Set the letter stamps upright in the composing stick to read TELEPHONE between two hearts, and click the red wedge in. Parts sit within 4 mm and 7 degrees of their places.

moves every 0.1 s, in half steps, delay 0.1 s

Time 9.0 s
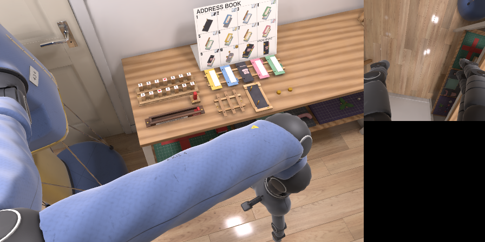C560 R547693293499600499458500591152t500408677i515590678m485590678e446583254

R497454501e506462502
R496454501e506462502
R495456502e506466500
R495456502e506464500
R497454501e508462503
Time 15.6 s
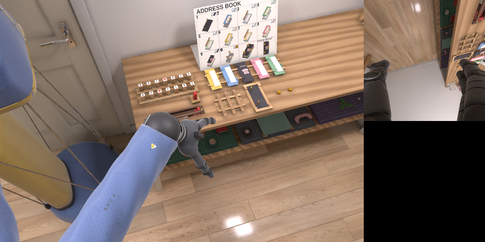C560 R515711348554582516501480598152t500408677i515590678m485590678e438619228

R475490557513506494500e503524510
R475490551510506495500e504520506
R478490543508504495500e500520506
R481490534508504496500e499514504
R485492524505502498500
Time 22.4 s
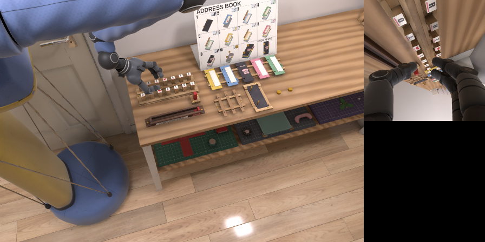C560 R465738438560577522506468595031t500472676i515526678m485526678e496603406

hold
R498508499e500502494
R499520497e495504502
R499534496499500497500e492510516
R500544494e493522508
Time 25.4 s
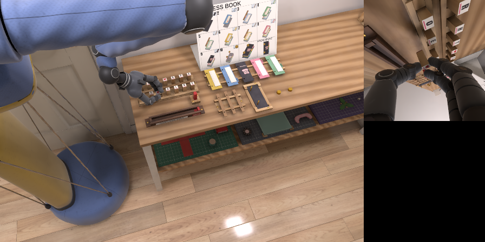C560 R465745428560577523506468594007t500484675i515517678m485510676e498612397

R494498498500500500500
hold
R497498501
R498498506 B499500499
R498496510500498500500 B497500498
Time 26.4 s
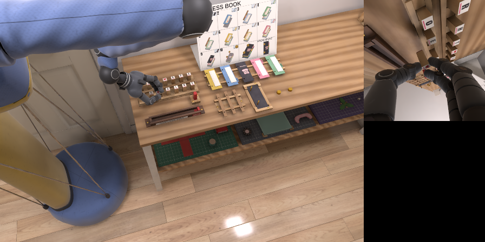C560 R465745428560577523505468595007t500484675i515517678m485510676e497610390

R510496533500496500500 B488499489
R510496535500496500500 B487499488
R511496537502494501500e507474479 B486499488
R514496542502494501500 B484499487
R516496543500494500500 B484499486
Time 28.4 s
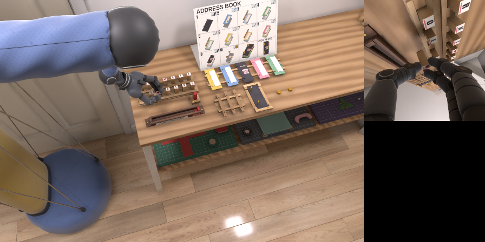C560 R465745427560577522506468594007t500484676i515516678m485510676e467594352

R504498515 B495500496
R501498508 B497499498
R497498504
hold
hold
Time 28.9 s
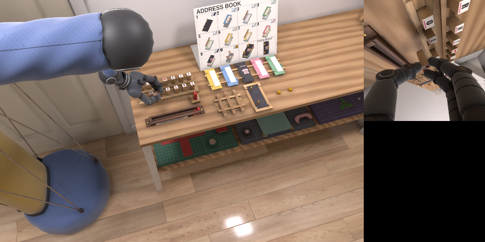C560 R465745427560577522506468594007t500484676i515516678m485510676e465594350

hold
hold
R495498491e505508478
R493498477e506518454
R491500460502502498500e509528433
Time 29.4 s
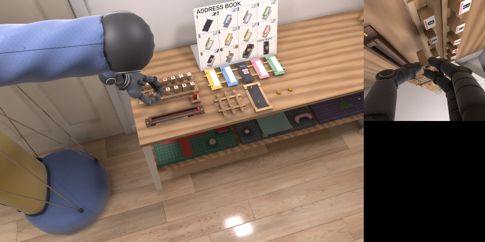C560 R465745426560577522506468594007t500484676i515516678m485510676e465595349

R489500448e509538408
R487500436505502497500e504548381
R487500430505502497500e498548370
R487502436503502496500e498540383
R487500448502502498500e490528408
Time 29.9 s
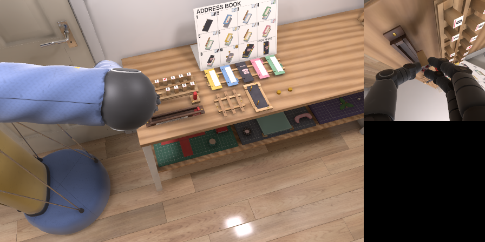C560 R462746410562575523508465593007t500484676i515516678m485510676e466605323

R490498466e493514432
R493500479502500498500e494506455
R495498491
hold
hold
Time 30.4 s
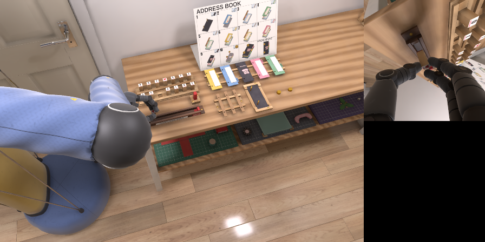C560 R461746403563574524508464593007t500484676i515516678m485510676e465611307

hold
R498508502500502500500e495514493
R496518501500504500500e492532487
R494524499e490534486
R494522501e493524489
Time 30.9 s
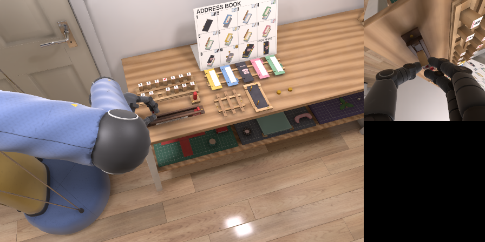C560 R461749403563574523510464593007t500484676i515516678m485510676e464614305

R494522501e493520493
R494518501e495516493
R494510501e493514489
R494506501e494512487
R496502501e494510485
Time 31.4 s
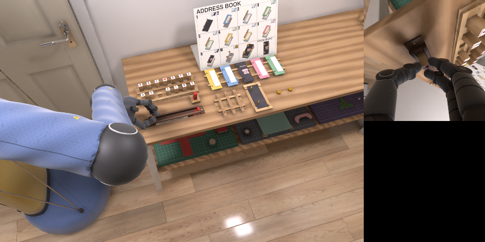C560 R460754402563574523510464593007t500484676i515516678m485510676e462621302

R498500502e494510485
Re497502490
hold
hold
hold
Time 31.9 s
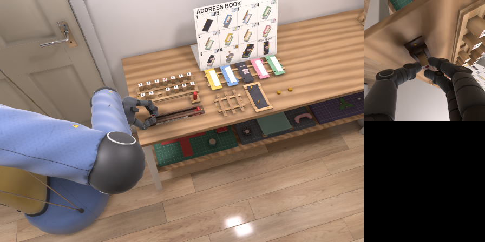C560 R460755402563574523509463593007t500484676i515516678m485510676e460624299

Rt500505498i500493497m500499500
R498496502t500502499i500497499
R498494500t500499500i500501500m500501500
R498492502t500498500i500502500m500503500
R498488502t500496500i500503500m500505500
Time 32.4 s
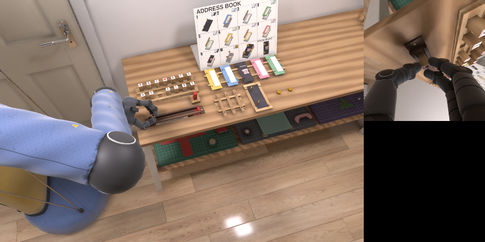C560 R460754402563574523509463593008t500483676i515518678m485509675e460624299

R495482503t500496500i500504500m500506500
R497466504t500493500i500507500m500510502
R496452512i500505500m500510502e491510475
R499448540498502500500m500508502e490540499
R501458569496502499500m500505501e485570534
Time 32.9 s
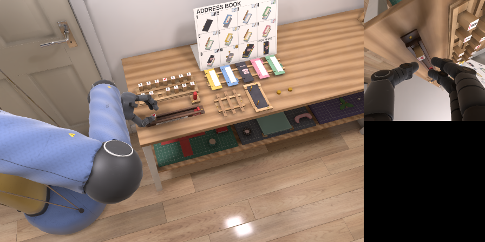C560 R460748403563574523509463593023t500476676i515524678m485519677e459625294

R502476591494502499500e486582573
R500494599492502499500e491572598
R500504601492504499500e491562610
R499510599494504499500e489546612
R497516596494502499500e487536607
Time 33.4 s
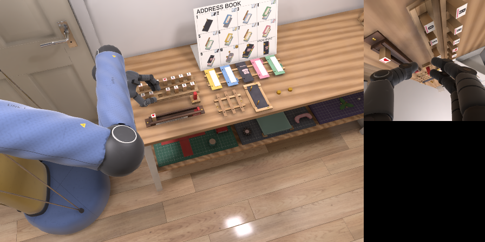C560 R461743427563576518511468594027t500474676i515525678m485524678e456643313

R497518593494502499500e486528603
R499516583494502499500e488520591
R499512566e488510571
R497510548
R496506530498500500500
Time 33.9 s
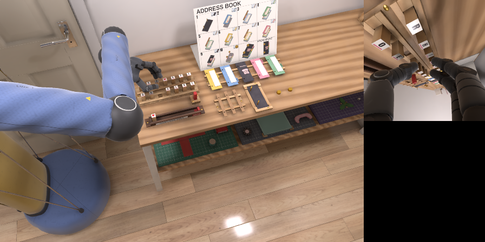C560 R462748448563576514512472595027t500474676i515525678m485524678e453650339

R496502514
hold
hold
R498496502
R498500502t500503501i500495500m500497501
R496514501t500509501m500496501
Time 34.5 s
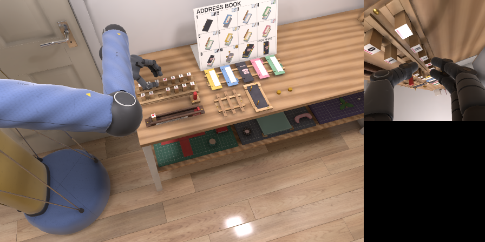C560 R462749451563577514512473596027t500474676i515525678m485524678e452651343

R494526501t500504500i500495500m500495500
R494522501t500506500i500494500m500494500
R496512501t500501500i500498500m500498500
Rt500505499i500498499m500498499
Rt500508497i500496498m500496498
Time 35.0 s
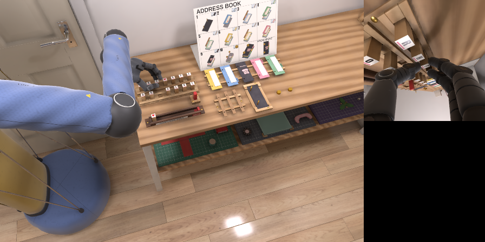C560 R461754451563577513512473596014t500481677i515518678m485518678e451653343

Rt500510496i500494497m500493497
R498496502t500508497i500493498
R498488502t500506498i500492497
R498478502m500499500e504490501
R496458497i500491497e506486499
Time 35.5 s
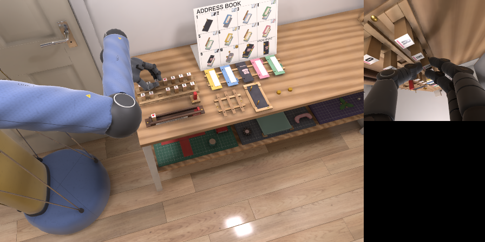C560 R461754451563577514512473595007t500486675i515519678m485512676e451653343

R497444490e509484491
R503450452502500500500e515482450
R508464414e523478402
R511480390502498500500e519474373
R512488385504498503500e515462363
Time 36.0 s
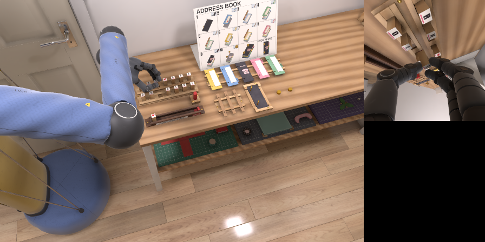C560 R462743441563577515512472595007t500486676i515519678m485512676e454648332

R510494386504498503500e509458358
R506494394e507454362
R505498404502498500500e501450375
R505498422502498502500e500450395
R503498446502498502500e498460425
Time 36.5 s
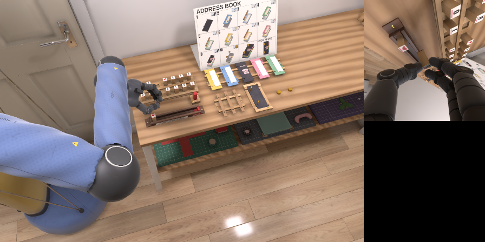C560 R465742410561577519510469594007t500486676i515519678m485512676e456638299

R502496468
R498498484
hold
hold
hold
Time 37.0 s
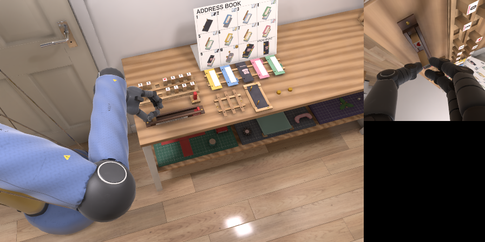C560 R465742404561577519510468594007t500486676i515519678m485512676e455633288

R498506502504498499500
R498516500506498499500
R499524496504500499500
R498530500502500498500
R496534501e505492507
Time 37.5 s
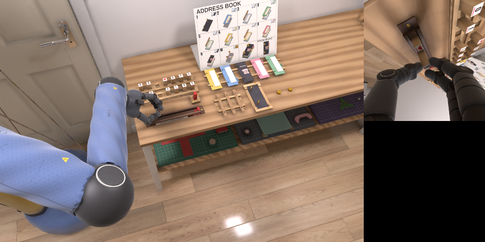C560 R466746403561576522510466593007t500486676i515519678m485512676e455632285

R494532501e507490511
R494526501
R494520499
R494512499
R494508501i500490497m500499500
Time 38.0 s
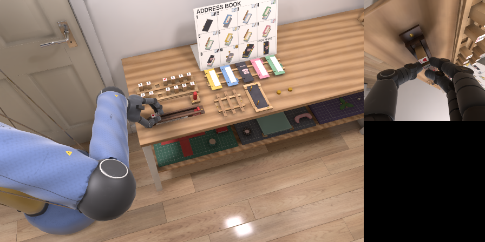C560 R465753403561576522509465593007t500486676i515519678m485512676e455633288

hold
R496500501
hold
hold
R498498502
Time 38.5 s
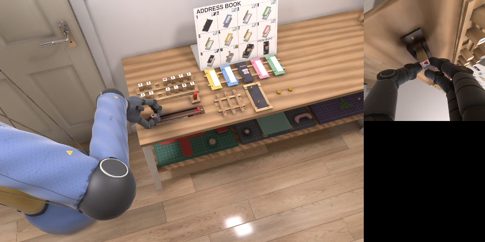C560 R464755403561576522509465593006t500486676i515518678m485511676e455633288

hold
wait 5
Rt500503499i500495498
R498496502t500499500i500499500
Rt500498500i500502500m500502500
R498494502t500497500i500503500m500503500
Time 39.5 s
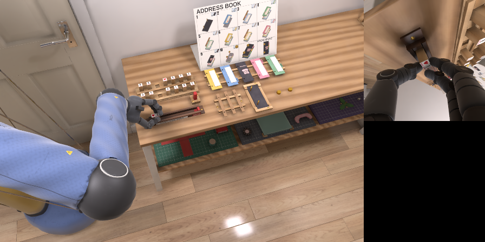C560 R464755403561576522509465593008t500485676i515519678m485511676e455633288

R498488502t500497500i500504500m500505500
R498480502t500491500i500508500m500510501
R498462502t500490501i500506500m500511502e498492486
R495448507i500503500m500510502e498496488
R486452543498498500500e497524522
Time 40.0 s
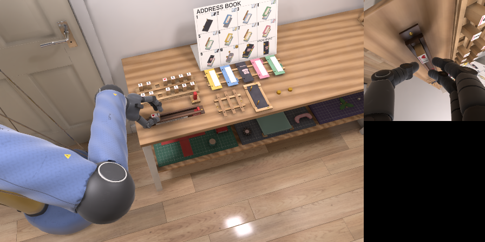C560 R464749403561576522509465593026t500475676i515526678m485521677e455632287

R475474579496498499500t500498500m500504501e497558566
R472492601496498499500e495570594
R469506605496498499500e492568602
R471514591496498497500e491554592
R474514571496498497500e492538574
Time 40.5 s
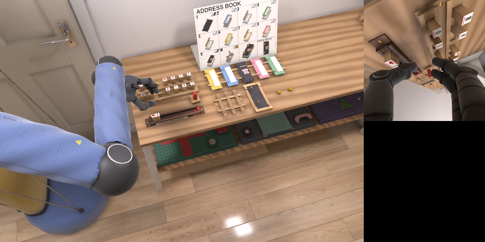C560 R459746425560577522507467594031t500472677i515526678m485526678e454646303

R482514546
R488510529
R494506513
R495500505
hold
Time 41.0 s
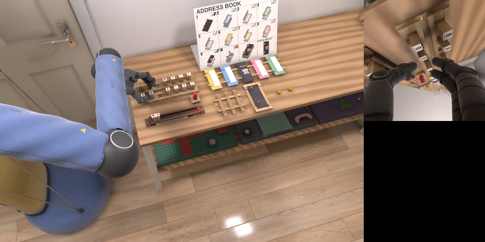C560 R456749434561576522506469595032t500472677i515526678m485526678e452653316

hold
R496514501500498500500t500504500i500495500m500495500
R496530501t500511500i500489500m500489500
R496526501t500503499i500497499m500497499
R498512502t500502500i500497500m500497500
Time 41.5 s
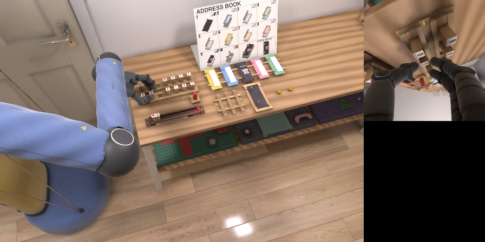C560 R456754434561576522505469595020t500478677i515520678m485520678e452652316

Rt500501500i500499500m500499500
Rt500505499i500496499m500496499
Rt500502500i500497500m500497500
Ri500499500m500499500
R498490502t500503499i500497499m500498499e504494501
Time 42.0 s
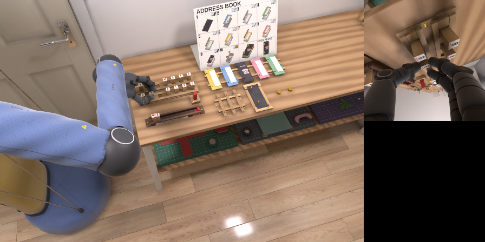C560 R456755434561576522505469595014t500481676i515518678m485517678e453651316

R498480502t500507498i500494498m500495498e500498498
R498460500t500508497m500494498e497504492
R501448492i500494498e497504481
R517450462i500493498m500497499e507476450
R534462430e517444418
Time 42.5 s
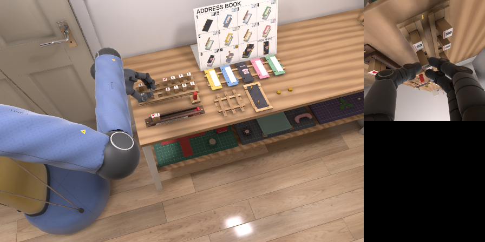C560 R456746432561576523505468595008t500484675i515517678m485512676e452652314

R542472411502500500500e516424395
R543480409504500503500m500499500e509422388
R539486419e503430402
R531492436502500500500e499444421
R520498458e497464445
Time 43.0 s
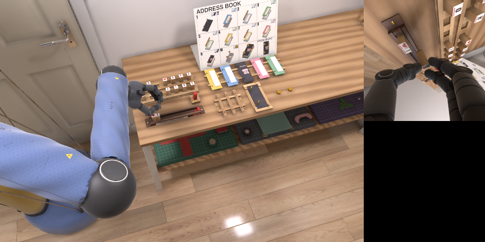C560 R467741410560576524505467594007t500484675i515517678m485511676e455636290

R511502475502500500500e497476465
R505502491
hold
R496498499
hold
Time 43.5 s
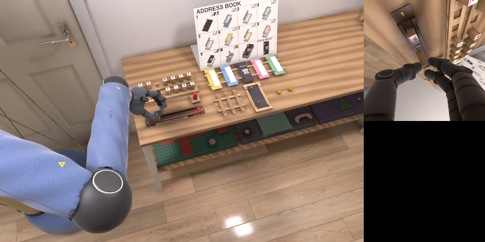C560 R470742405560576524506466594007t500484675i515517678m485511676e454631282

hold
hold
R498508502506502501500
R500516502510502499500
R500524500508502499500t500505499i500492497
R498528500
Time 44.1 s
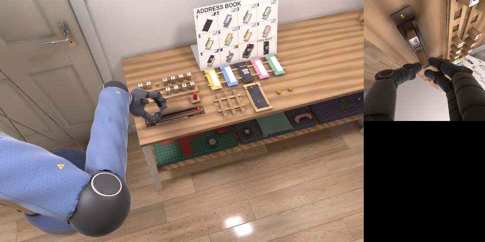C560 R470744405560575526507462592007t500484675i515517678m485511676e454631280

R494534501e501504508
R494532501
R496526501
R494520499
R494512499
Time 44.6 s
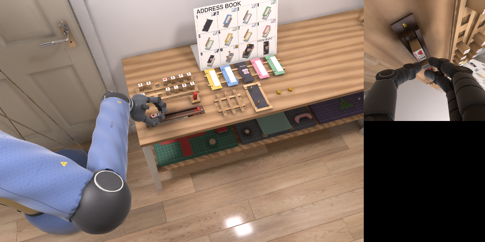C560 R469752405560575527507461592007t500484676i515517678m485511676e454633282

R496506499i500491497m500499500
R498502502
hold
hold
hold
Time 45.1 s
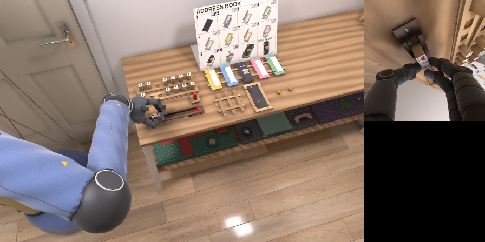C560 R469755405560575527507461592007t500484676i515517678m485510676e453633283

Rt500503499i500495499
R498496502t500499500i500499500
Rt500498500i500501500m500502500
R498494502t500497500i500503499m500503500
R498488502t500496500i500504499m500505500
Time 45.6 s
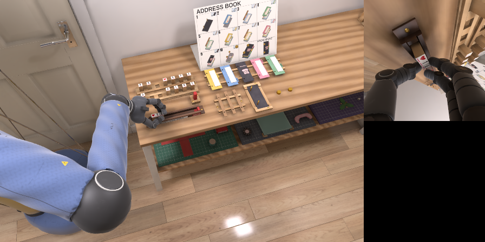C560 R469755405560575527507461592008t500483676i515518678m485510676e453633283

R498480502t500492500i500509500m500511501e503488494
R497466504t500492501i500507501m500512502
R502452514t500493501m500511502
R514456542496500499500e505508523
R526468572494498499500t500498500m500504501e512518560
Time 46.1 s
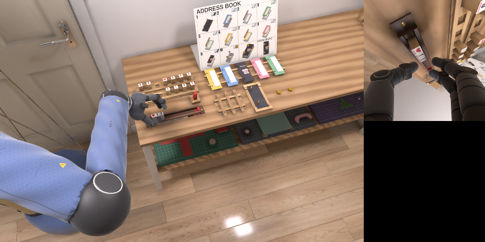C560 R469748406560575528507461592028t500474676i515526678m485522677e453632281

R534484591494500499500e515524585
R537496596494500499500e514524591
R536504592494500499500e510524592
R532510587494500499500e508520592
R528510576494500499500
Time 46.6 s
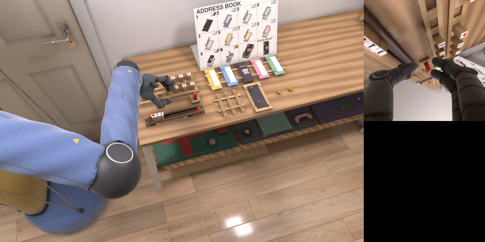C560 R479745427560576524506465594032t500472677i515526678m485526678e457638302

R524510564
R514512542498498500500
R507512525498498500500
R503506510
R499500504
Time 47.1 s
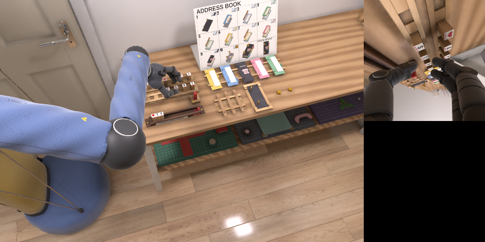C560 R485749441560577522505469595032t500472677i515526678m485526678e457641317

hold
hold
R496514501t500504500i500495500m500496500
R494528503t500512500i500489500m500489500e498504512
R494526501t500503499i500497499m500498499
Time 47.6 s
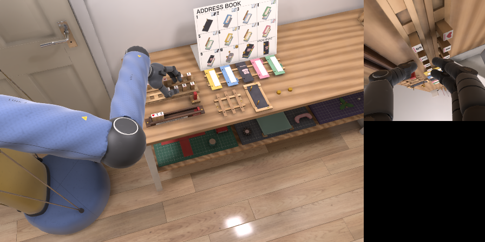C560 R485750442560577522505469595031t500473677i515526678m485526678e457642318

R497512504500500498500t500502500i500497500m500498500
Rt500501500i500499500m500499500
Rt500505499i500495499m500496499
Rt500502500i500497500m500498500
Rt500504500i500496500m500496500
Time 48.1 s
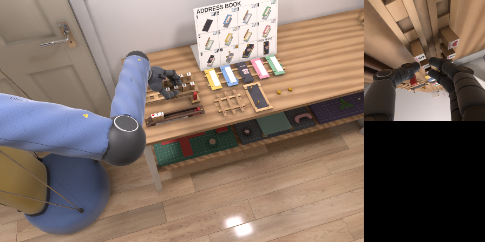C560 R485755442561576522505469595017t500480676i515519678m485519678e457642319

R498490502
R498482500t500501500i500499499m500501500
R496464499t500502498i500496498m500499499
R495452491t500505497i500494497m500497498
R488450466t500507497i500494498e503484460
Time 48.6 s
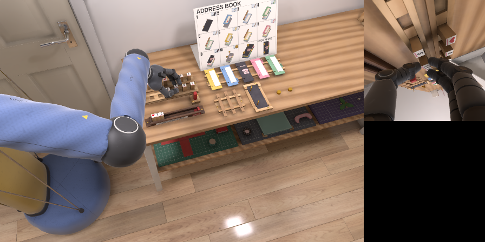C560 R484751442561576522505469595013t500482676i515517678m485517678e457642318

R480458439i500493498m500496499e502480438
R474472422502500500500e499478421
R473482414e496478413
R474490412502502500500e492478412
R475496418i500492497m500499500e491478416
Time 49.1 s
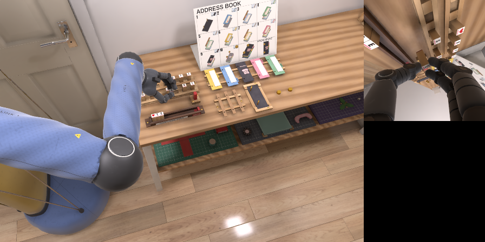C560 R480742425561576523505468594008t500484675i515517678m485513676e457637301

R478500428502500502500e488478424
R480500441
R486498458
R489500474
R493500489
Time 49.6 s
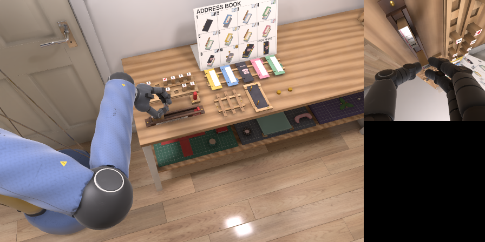C560 R474742408560576524506466594008t500484675i515517678m485512676e454633283

R496498497
hold
hold
R497508504506502499500
R500516502510502497500
